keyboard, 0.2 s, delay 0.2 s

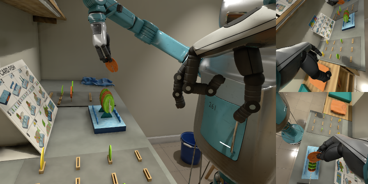R -114 74 723, 26 81 52, -5 55 -83, 0, tips 15 40 125, 24 54 126, 6 55 125. L 111 83 238, 0 100 1, 92 0 -39, 44, tips 15 -6 121, 15 -87 122, 6 -44 74. Base. Camera 399, 3 28 96, 100 -9 0

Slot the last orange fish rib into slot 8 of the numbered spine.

R> a6 f10 w24 k6 q5
